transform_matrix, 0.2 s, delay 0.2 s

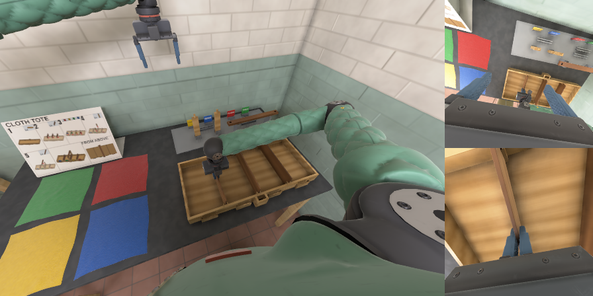R 506 -133 73, 1 0 -100, -2 -100 0, 5. L 797 -27 507, 0 0 -100, 0 -100 0, 110. Base. Head -20 48. Camera 138 -29 712, 62 -23 -75, -34 -94 0
right matrix: 1.000 -0.018 0.006 0.506 -0.018 -1.000 -0.005 -0.133 0.006 0.004 -1.000 0.073; gripper: 0.005
left matrix: 1.000 0.001 -0.003 0.797 0.001 -1.000 0.002 -0.027 -0.003 -0.002 -1.000 0.507; gripper: 0.110
base: 0.000 0.000 0.000
head: -0.350 0.837

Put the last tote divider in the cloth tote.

right matrix: 1.000 -0.018 0.005 0.506 -0.018 -1.000 -0.003 -0.133 0.005 0.003 -1.000 0.073; gripper: 0.022
left matrix: 1.000 0.001 -0.002 0.796 0.001 -1.000 0.001 -0.027 -0.002 -0.001 -1.000 0.508
